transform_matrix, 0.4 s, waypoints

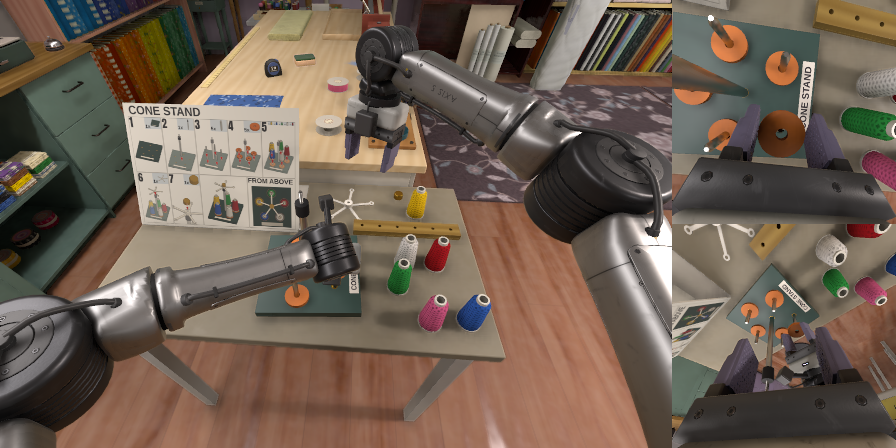R 663 -252 279, -8 12 -99, -81 -59 0, 66. L 573 -149 110, 49 -22 -85, -41 -91 0, 51. Base. Head -20 47. Camera 235 -27 604, 64 -23 -73, -34 -94 0
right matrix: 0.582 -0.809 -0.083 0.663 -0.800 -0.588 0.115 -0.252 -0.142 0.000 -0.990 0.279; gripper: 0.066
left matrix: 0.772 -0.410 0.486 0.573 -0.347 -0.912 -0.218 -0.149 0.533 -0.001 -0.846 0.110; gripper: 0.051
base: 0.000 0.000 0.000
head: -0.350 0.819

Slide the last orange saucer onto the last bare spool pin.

left matrix: 0.774 -0.407 0.485 0.572 -0.347 -0.913 -0.212 -0.149 0.529 -0.004 -0.848 0.066; gripper: 0.046
head: -0.348 0.820
